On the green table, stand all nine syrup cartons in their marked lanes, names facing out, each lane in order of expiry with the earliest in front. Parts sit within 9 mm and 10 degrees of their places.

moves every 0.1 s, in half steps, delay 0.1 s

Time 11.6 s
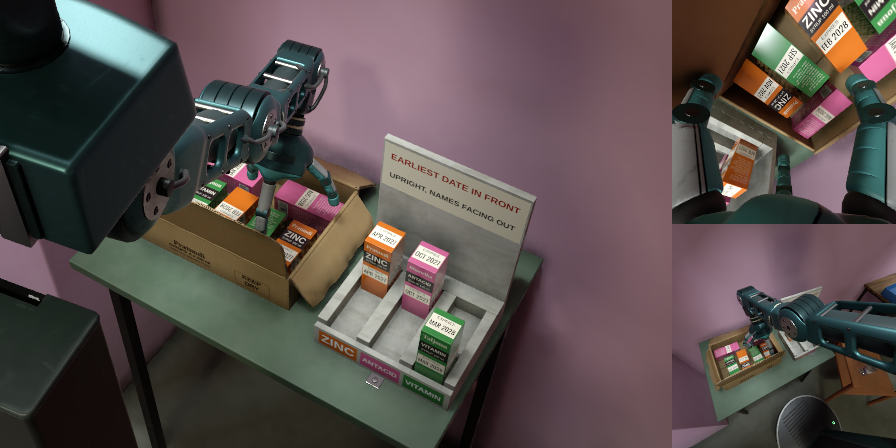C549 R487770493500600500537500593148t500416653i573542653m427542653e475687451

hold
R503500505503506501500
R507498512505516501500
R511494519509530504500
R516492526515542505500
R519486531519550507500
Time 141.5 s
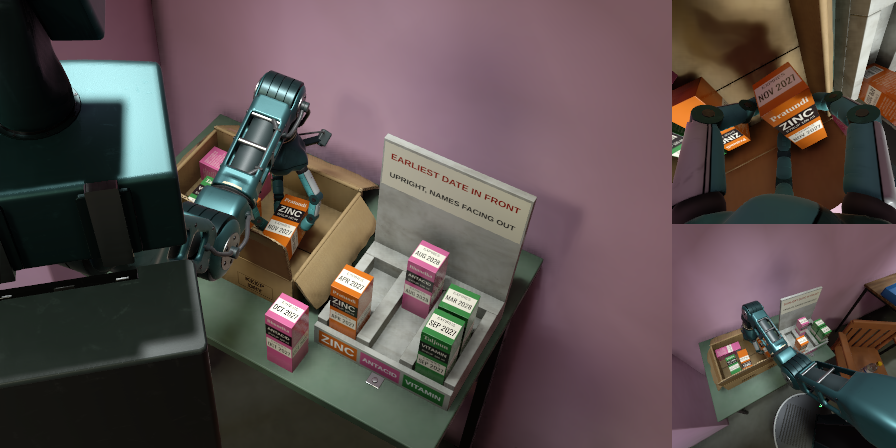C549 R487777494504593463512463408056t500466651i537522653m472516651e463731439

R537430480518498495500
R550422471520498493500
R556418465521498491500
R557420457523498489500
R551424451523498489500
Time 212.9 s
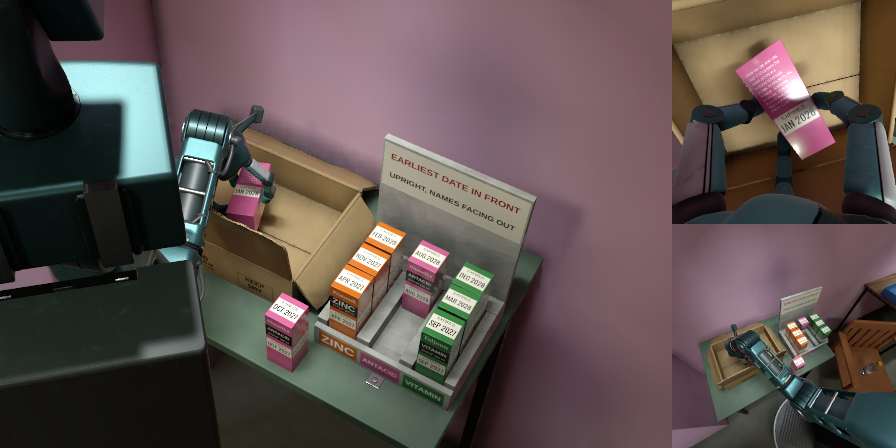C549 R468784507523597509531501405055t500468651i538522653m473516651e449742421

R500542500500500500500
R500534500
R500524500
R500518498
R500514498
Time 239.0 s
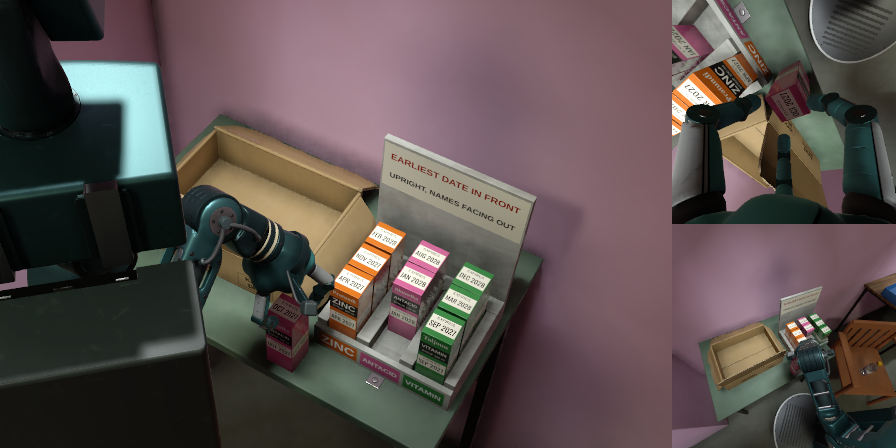C549 R491768444509598515400509502061t500461652i534520652m466520652e441747386

hold
hold
R502512502500502500500
R502524502
R500528500500502500500
R500528500
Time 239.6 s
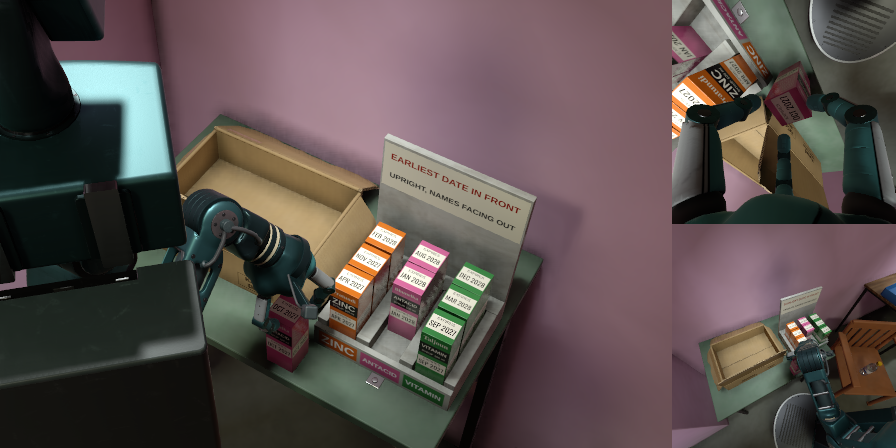C549 R491771444509598515400509503061t500461652i534520652m466520652e440747385

R500526500
R500520500
hold
R500502500
hold
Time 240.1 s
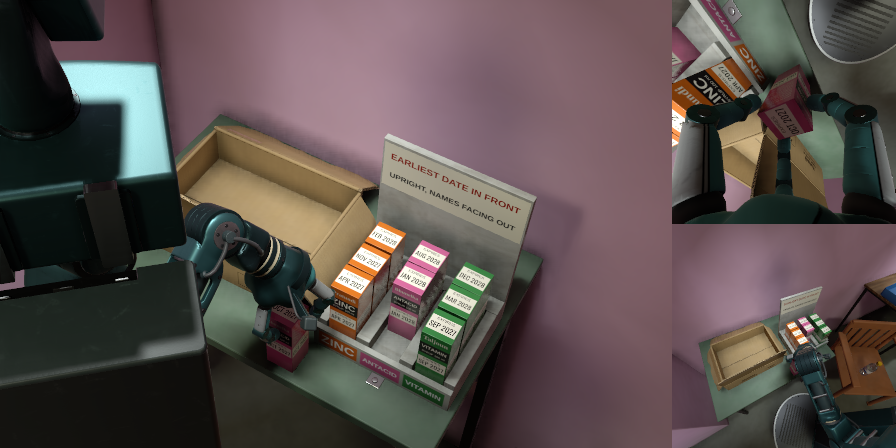C549 R491776444509598515400509503061t500461652i534520652m466520652e439747383

Rt500505500i496498500m504498500
Rt500510500
Rt500505500i496498500m504498500
Rt500499500i496498500m500500501
Rt500503499i497498499m504498499
Rt500508498i493496498m509495497
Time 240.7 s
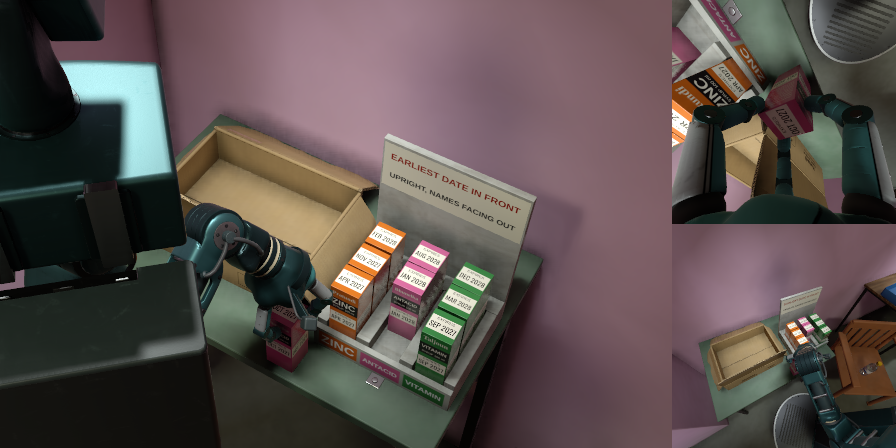C549 R491776444509598515400509503055t500464653i530517652m468519653e439747383

Rt500513497i488493496m515492495
Rt500512496i487492495m515491495
R500492500
R500478500
R500470500
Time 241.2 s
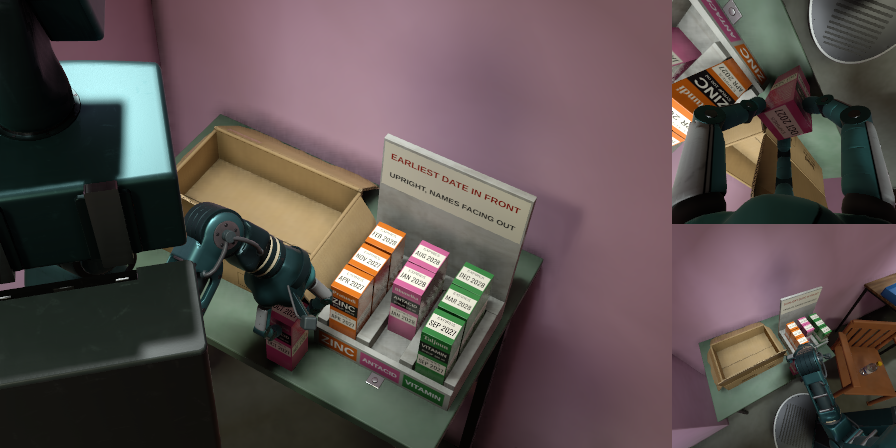C549 R491774444509598515400509503051t500467652i528516652m469518652e439747384

R500470500t500511497i488493496
R500478500
hold
R500498500
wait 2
R513492491498500500500
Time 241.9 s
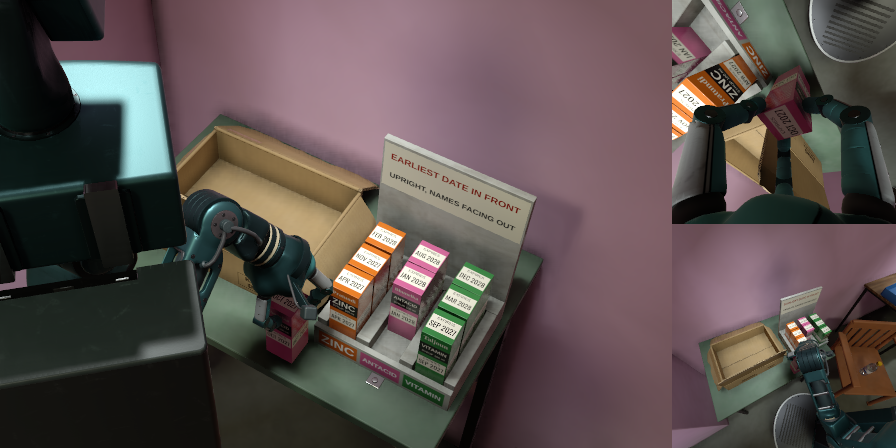C549 R491770444509598515400509503050t500467652i528516652m469518652e440747386

R527486482
R544478473498502500500
R556472465496502500500
R568466462494500500500
R576462463496500498500
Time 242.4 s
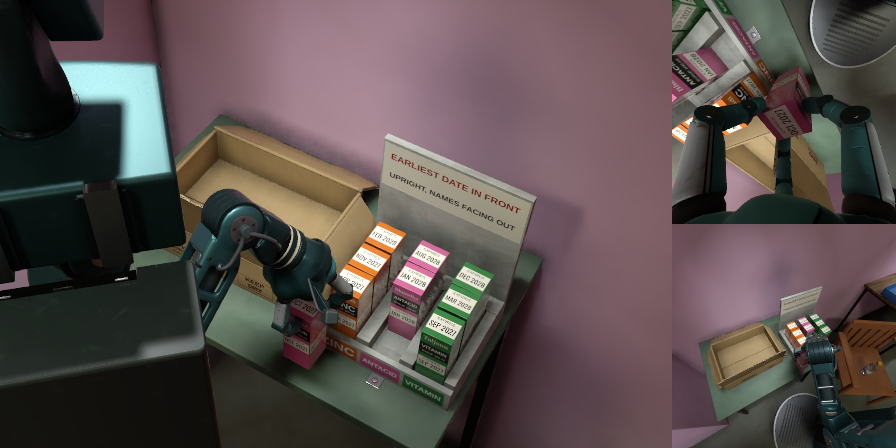C549 R501765437509599512400509504050t500467652i528516652m469518652e444748392

R580462471
R577466483
R570470500
R563474518
R552482533504498500500
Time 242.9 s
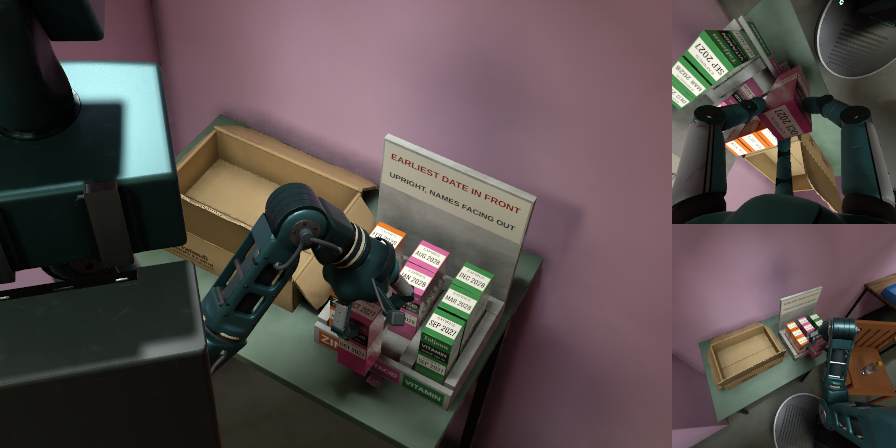C549 R522756433510599511400509503050t500467652i528516652m469518652e460745402

R544490539506498500500
R530506532
R517518523502500498500
R507522510
R502520502502500500500
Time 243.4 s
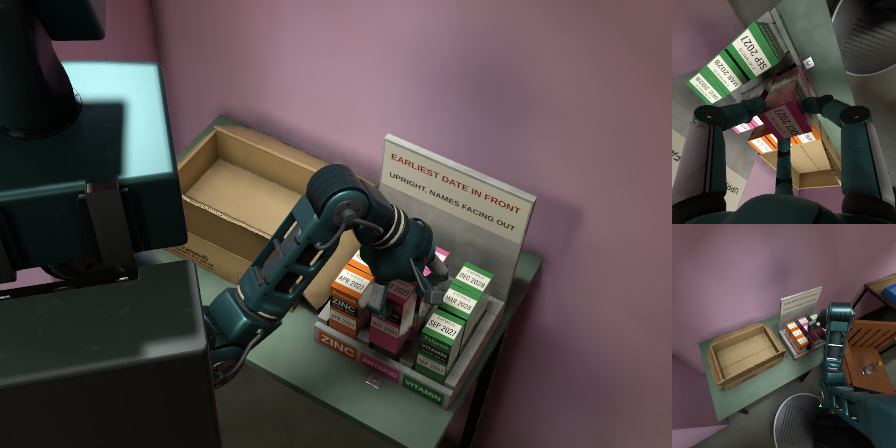C549 R531757441509599514400509503050t500467652i528516652m469518652e465744405

R498514500
hold
R500500500i488494496m514493495
Ri488494496m514493495
Ri488494496m514493495
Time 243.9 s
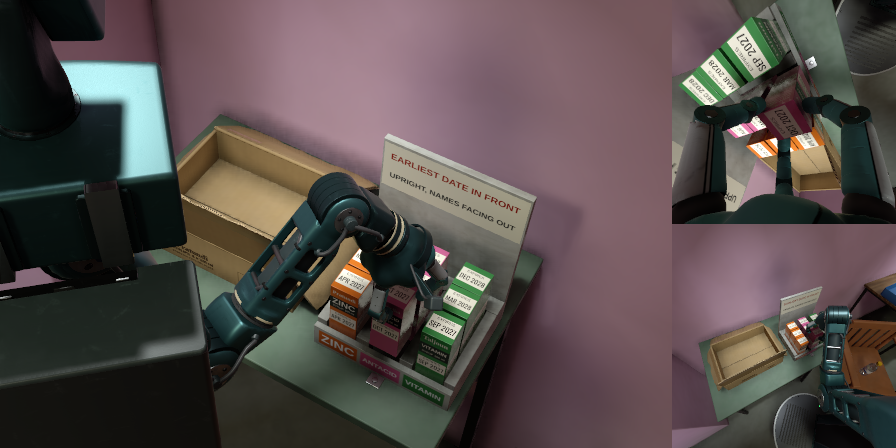C549 R531760441509599515400509503050t500467652i528516652m470518652e464744404

R504502506i488494496m514493496
R505506512502500498500i488494496m514493496
R504510508i488494496m514493496
R502516502i488494496m514493495
R500516500i488494496m515493495
R500518500i488494496m515493495
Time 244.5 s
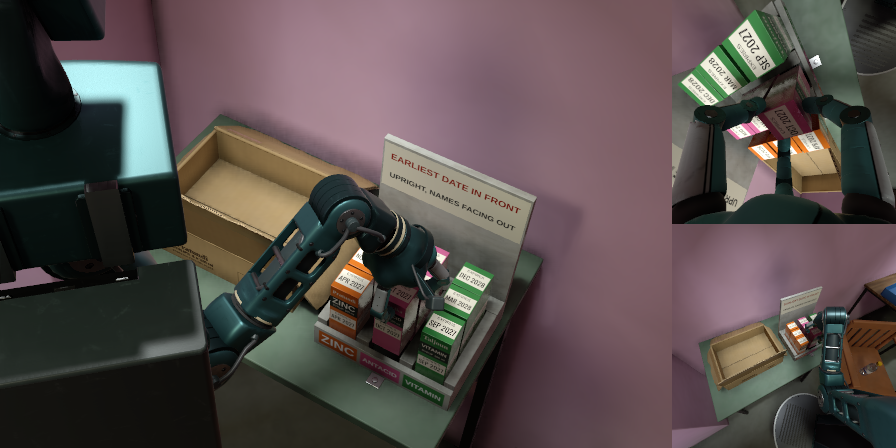C549 R532762443510598515400509503050t500467652i528516652m469518652e463744404

R500518500i488494496m514493495
R498520498i488495496m514493495
R498520498t500511496i488495496m514493496
R498518498i488495496m514494496
R500510500i488495496m514494496
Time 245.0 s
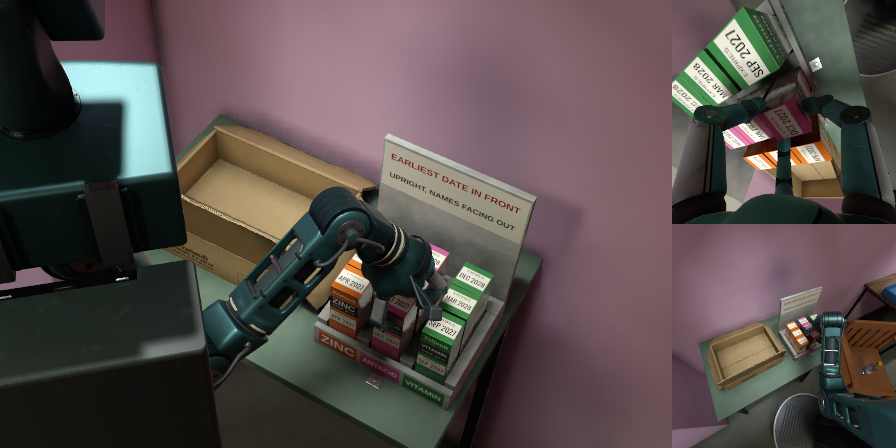C549 R531768442510598515400509503050t500467652i528516652m469518652e460745402

R500502500i488495496m515494496
Ri488495496m515494496
Ri488495496m515494496
R500500500t500508498i491496497m511495497
Rt500503499i497499499m504498499
Rt500499500i501500500m499500500
Rt500499500i501501500m499501500
Rt500499500i502501500m498501500
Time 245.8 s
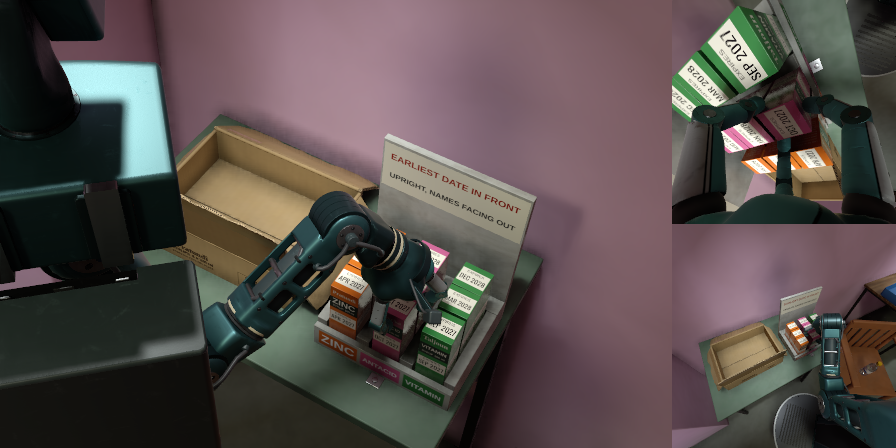C549 R532769442510598516400510503054t500465652i529517652m468519653e460745402

Rt500498500i502501500m498501500
Rt500498500i502501500m498501500
Rt500498500i502501500
hold
Rt500499500i502501500
R500496500t500499500
R500482500t500499500
